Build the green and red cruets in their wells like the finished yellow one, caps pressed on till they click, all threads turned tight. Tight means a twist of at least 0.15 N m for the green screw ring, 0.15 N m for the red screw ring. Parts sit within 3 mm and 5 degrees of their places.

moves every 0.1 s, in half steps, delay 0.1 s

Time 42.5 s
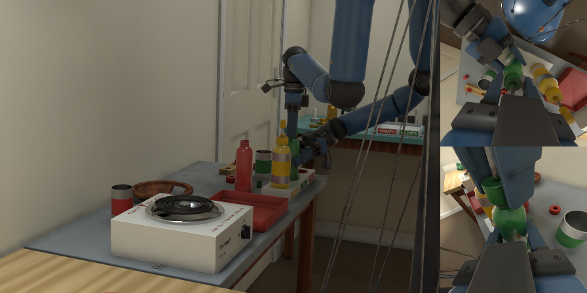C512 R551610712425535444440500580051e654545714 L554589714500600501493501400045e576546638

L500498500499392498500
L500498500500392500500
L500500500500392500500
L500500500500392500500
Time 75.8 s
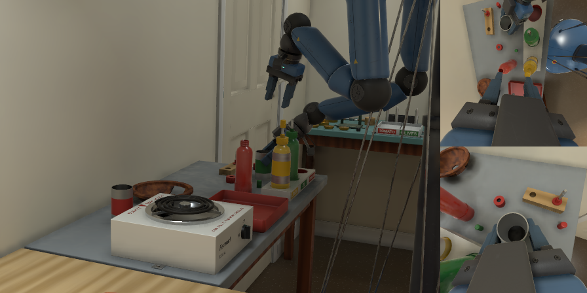C512 R533617739427568491488500599058e645546719 L539562693482595526578530445048e588544618

R500486500
R500474500500500500490
R502460499
R500458500
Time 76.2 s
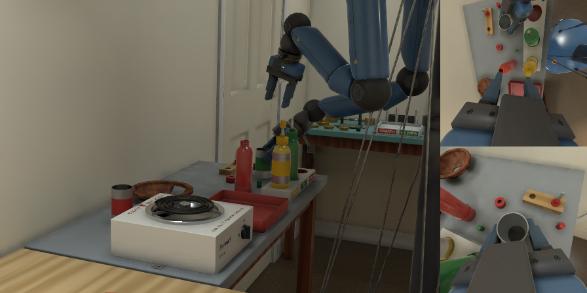C512 R533614739427568491488500599057e646546719 L539562693482595526578530445048e588544618

R500468500
R500482500
R500492500
hold
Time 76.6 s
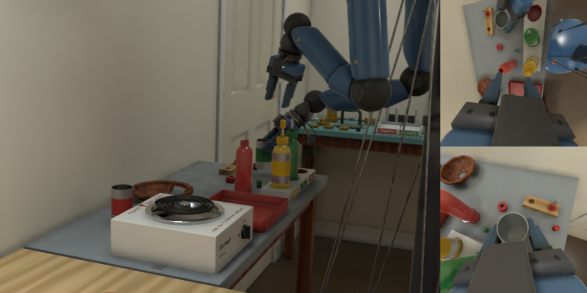C512 R533607739427568492488500599057e648546718 L539562693482595526578530445048e588544618

hold
hold
R507492500
R516482504
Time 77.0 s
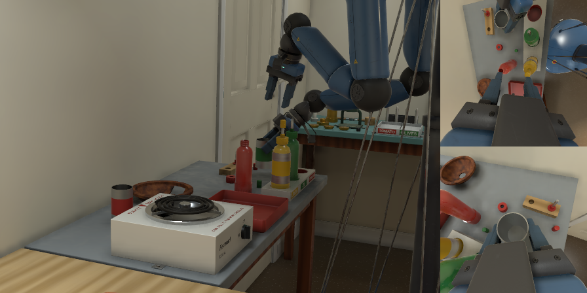C512 R533607739427568491488500599057e648546718 L539562693482595526578530445048e588544618

R531466510500502500500
R545452513500504500500
R555438514
R560430511501504502500
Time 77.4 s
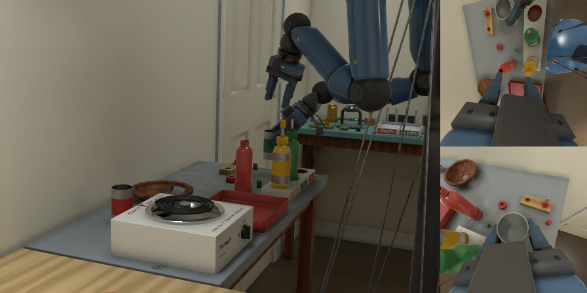C512 R541598741427568493490500599057e655545715 L539562693482595526578530445048e588544618

R557424501
R549420489500504500500
R541418476500504500500
R533418462498504501500
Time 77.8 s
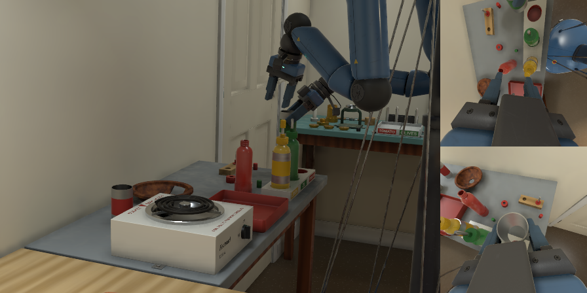C512 R553581740427568495493499600057e666542708 L539562693482595526578530445048e588544618

R523420449
R517426441500502500500
R510434443500504500500
R506444450
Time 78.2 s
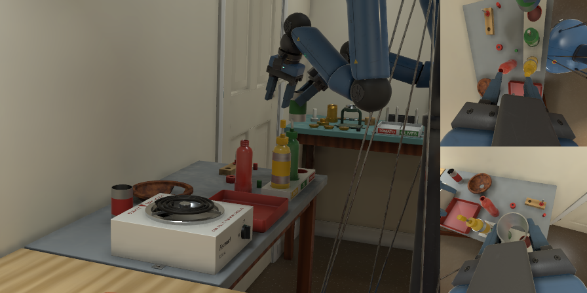C512 R558564729427568497496499600057e676539709 L539562693482595526578530445048e588544618

R502462464
R500478477
R500490488
hold
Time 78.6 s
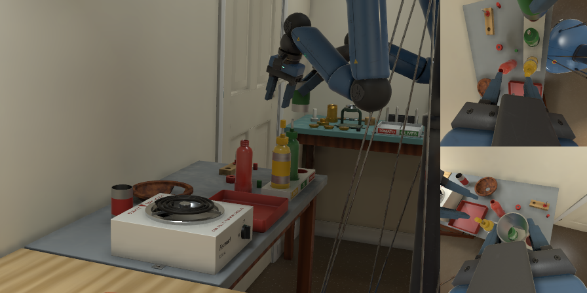C512 R559557722427568497496500600057e678538716 L539562693482595526578530445048e588544618

hold
R492504491
R482508478500502500500
R474514467
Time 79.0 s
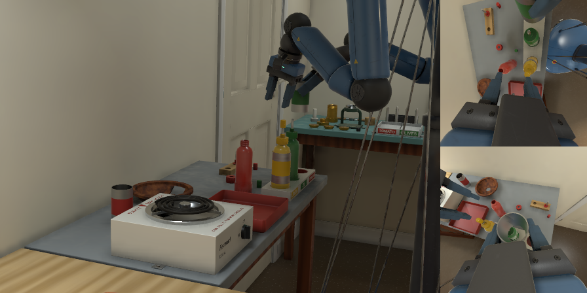C512 R558557721427568497496500600057e678539717 L539562693482595526578530445048e588544618

R468522461
R476544470
R488566484
R499576494
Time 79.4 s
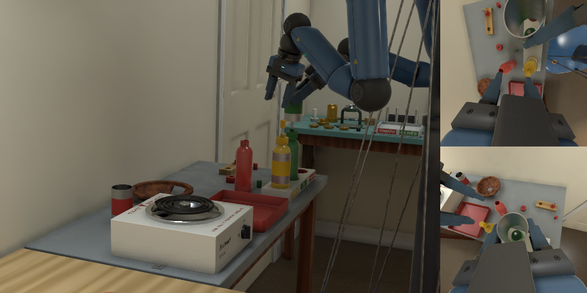C512 R552563714427568498497500600057e673541723 L539562693482595526578530445048e588544618

R503574498
R503562501
R500554500
R498556501
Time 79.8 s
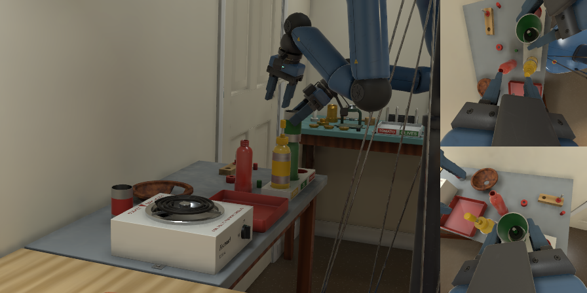C512 R552579714427568498497500600057e674540723 L539562693482595526578530445048e588544618

R500560500
R500566500
R502568499
R502560499
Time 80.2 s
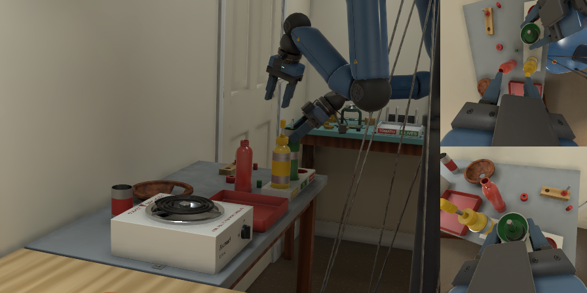C512 R552593714427568498497500600057e673540723 L539562693482595526578530445048e588544618

R502550499
R500538500
R500526500
R500512500
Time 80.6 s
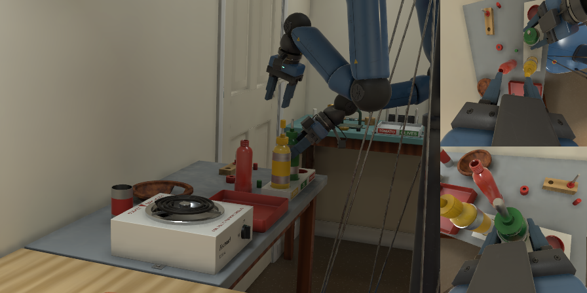C512 R552605714427568498497500600057e671541723 L539562693482595526578530445048e588544618

hold
hold
R502500499500500500519
hold
hold
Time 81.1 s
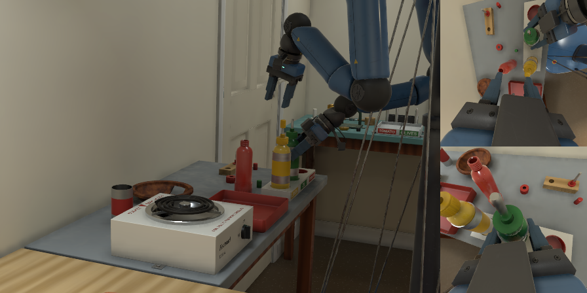C512 R552606714427568498497500600057e670541723 L539562693482595526578530445048e588544618

hold
R500500500
hold
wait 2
R510490501 L495500499501494497500
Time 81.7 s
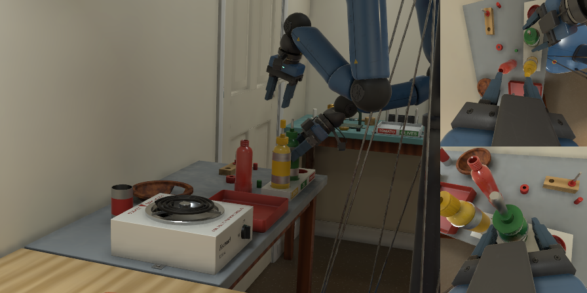C512 R552606714427568498497500600076e670541723 L539562693482595526578530445048e588544618

R522480501 L487500498501486495508
R538464501 L477500497502474492500
R550452506 L467500496503464489516
R553448527501508497500 L459506494504454486500
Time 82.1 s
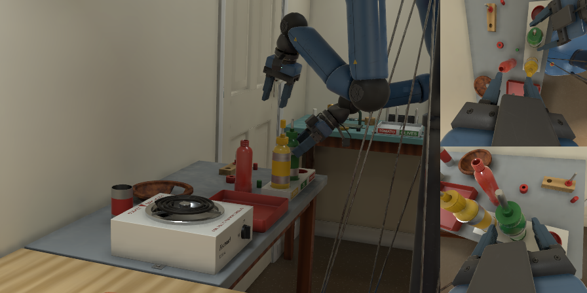C512 R557602714427568498497500600076e676539723 L536562692483595525584528454048e587544620

R548452550500520493500 L456514493505448485510
R540458576498532489500 L465524495508446486500
R536466597498538485500 L477530497512448488504
R536478609497542483500 L485536497513448490500
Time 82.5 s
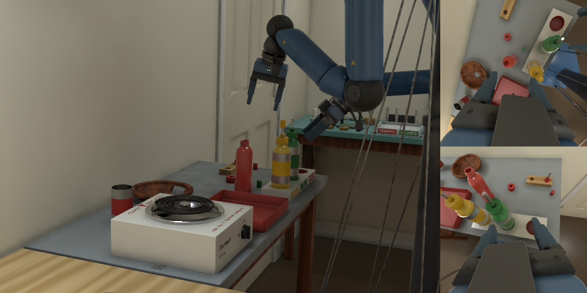C512 R567591724431572508511500599076e687535720 L527565691484596523598519490068e586545626

R535492611497544483500 L487538498513446490504
R535506611497544483500 L487540498513446490500
R537520610494544482500 L487542501513448490504
R535530602494540485500 L488540503513448490500
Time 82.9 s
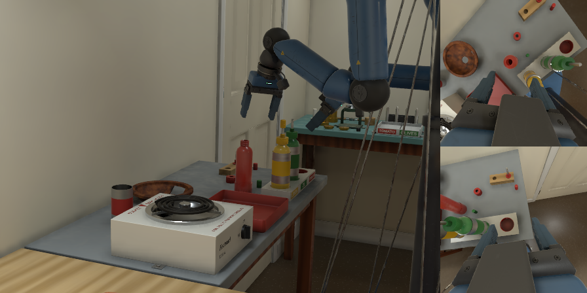C512 R575589747445580525541500591076e682536705 L524574691482595526595510531076e589544623

R529534589495536487500 L488538503511452491500
R521528564494528490500 L487546505508472493500
R514518540496518493500 L486554508
R507508519 L491544508
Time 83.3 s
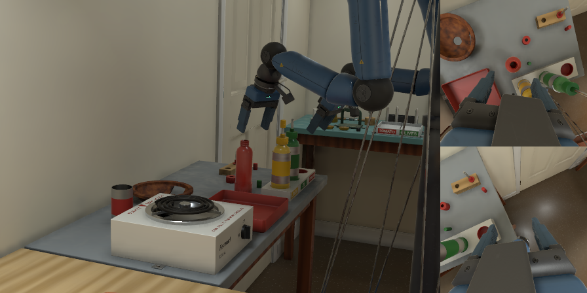C512 R581594765460586532562499579076e670539701 L522582691479594527581501559080e590544622

R501502506502502499500 L495528508
L498512504
hold
R500500500
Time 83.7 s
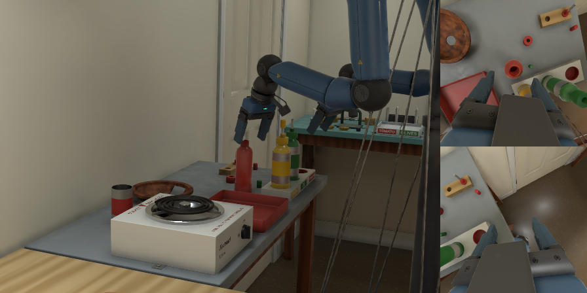C512 R583596768463587534566499575076e668540701 L520590693480594527580500560080e590544623

hold
L500502500
L499510503
L496520505
L492534510
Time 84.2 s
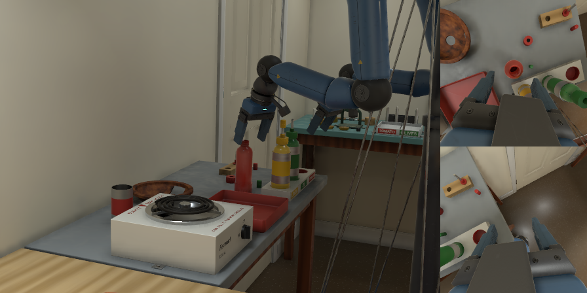C512 R583596768463587534566498575076e668540701 L520591693480594527580500560080e589544623

L489546513500498500500
L488550514
L488548514
L490538511
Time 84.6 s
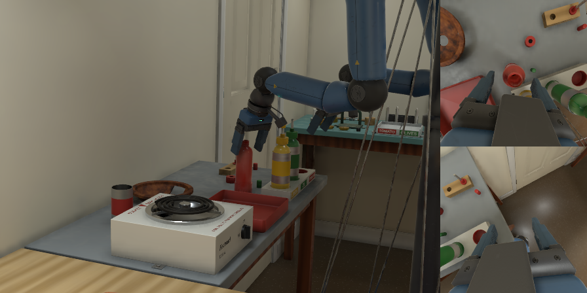C512 R583596768463587534566498575076e668540701 L517601696480594527580500561080e587545625

L494526506
L498512504501500502500
hold
hold
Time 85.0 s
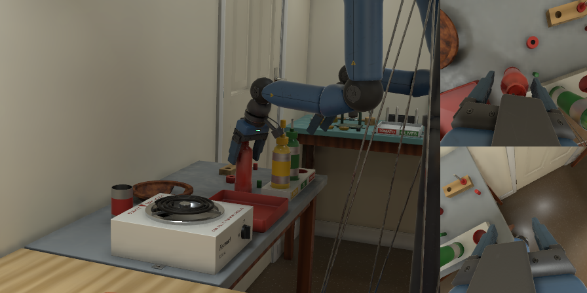C512 R583596768463587534566498575076e668540701 L516607697479594527580500561080e585545626

L500500500500500500463
L500500500
hold
hold
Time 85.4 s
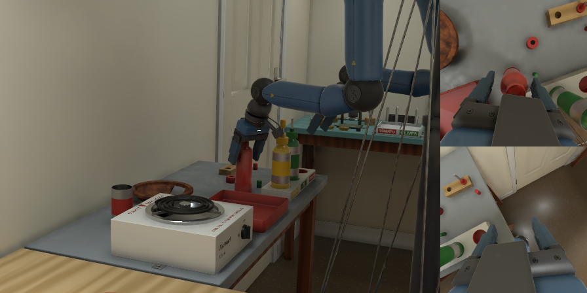C512 R583596768463587534566498575076e668540701 L516607698479594527580500561073e585545626

hold
hold
L500498500
L500490500
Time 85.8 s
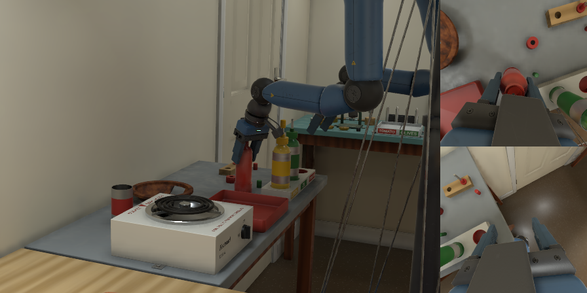C512 R583596768463587534566498575076e668540701 L516607698479594527580500561051e586545626

L500478500
L500460500
L502450499
L500456500
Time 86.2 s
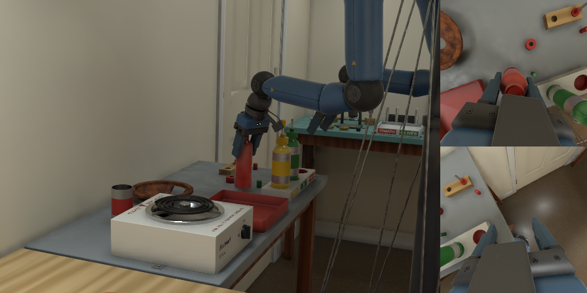C512 R582596768463587534566498575076e668540701 L516601698479594527580500561051e586545626

L500470500
L500484500
hold
hold
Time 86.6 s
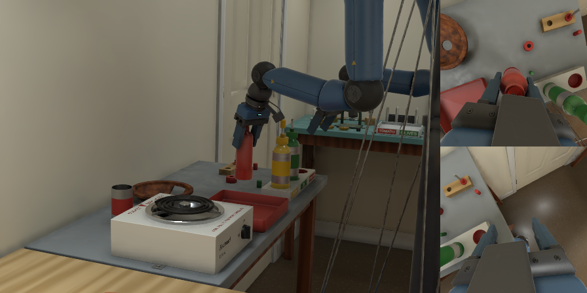C512 R583596768463587534566498575076e668540701 L516596698479594527580500561051e586545626

L504492511500502500500
L510482524500506500500
L516468546500512500500
L523456567500516500500
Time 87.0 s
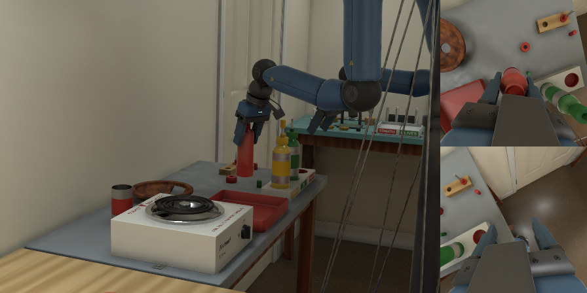C512 R583596768463587534566498575076e668540701 L517593701480594528581500558051e584545627

L533448583500520500500
L541450590500524500500
L554460587500524500500
L567474581502522499500
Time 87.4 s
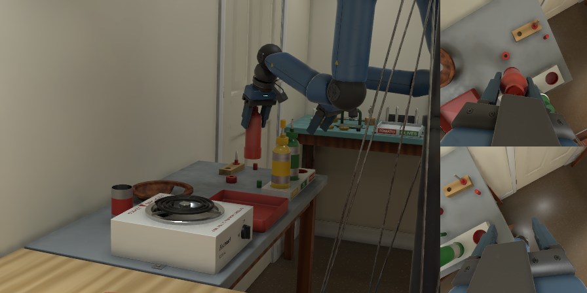C512 R582596768463587534566498575076e668540701 L525583720484594530590501544051e577546635

L579494572502520499500
L590514558500522500500
L595532544500522500500
L595544532501522497500
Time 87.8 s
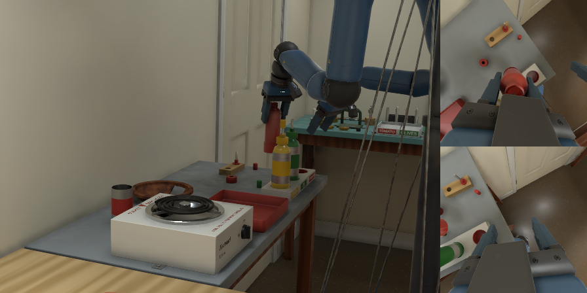C512 R583596768463587534566498575076e668540701 L543583734489594532596501529051e575545641

L590550519501522497500
L579548512502520499500
L557536506502514499500
L534522503499508498500
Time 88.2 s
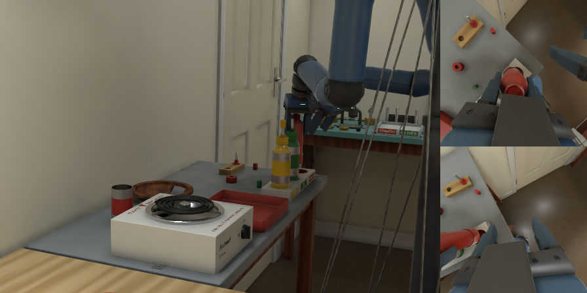C512 R583596768463587534566498575076e668540701 L562593739495594534599501514051e577545640

L516510500
hold
hold
hold
L496500498503500501500
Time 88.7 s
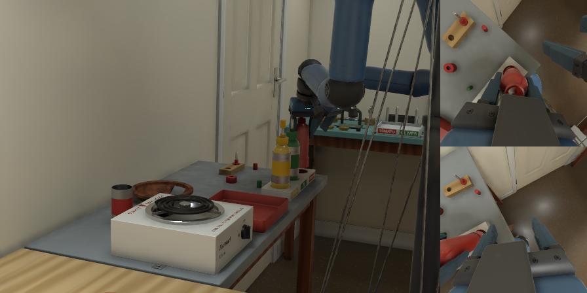C512 R583596768463587534566499575076e668540701 L565596739496594533599500512051e577545640

L495504496
L498510497
L499518498
L500524500
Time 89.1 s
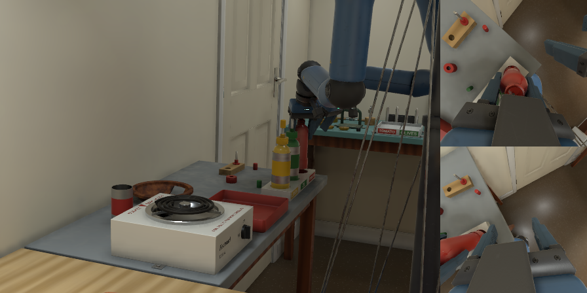C512 R583596768463587534566498575076e668540701 L564597739496594534599500512051e577546639

L500526500
L500526500
L500520500
L500510500
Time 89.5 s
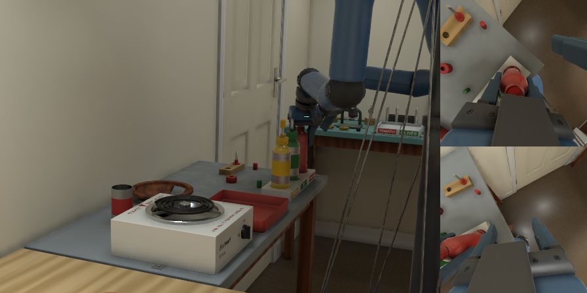C512 R583596768463587534566499575076e668540701 L564602739496594534599500512051e577546639

hold
L501502497500500500490
hold
hold
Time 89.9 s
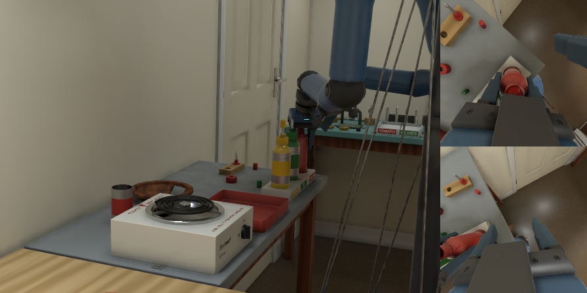C512 R583596768463587534566499575076e668540701 L564604739496594535599500512051e577546639

hold
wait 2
L500504500499500498519
hold
hold
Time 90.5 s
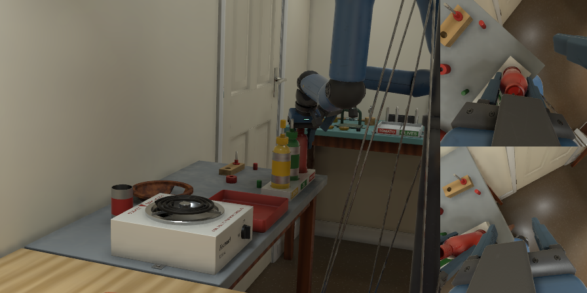C512 R583596768463587534566498575076e668540701 L564604739496594535599500512051e577546639

hold
L500500500500500500500
hold
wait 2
L500488496
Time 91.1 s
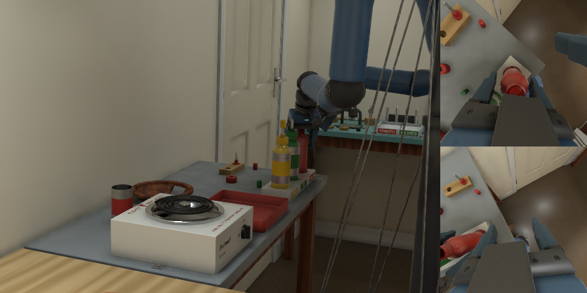C512 R583596768463587534566498575076e668540701 L564605739496594534599500512070e577546639

L501472490
L502452483
L503438477
L498430478
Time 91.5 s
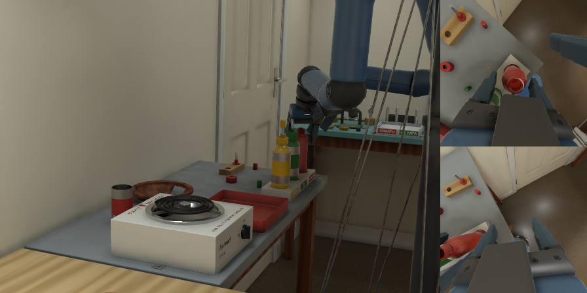C512 R583596768463587534566499575076e668540701 L564598737496594535599500512070e577546637

L488428484500502500492
L463436503501508502500
L435444524503514501484
L419450536504518500500
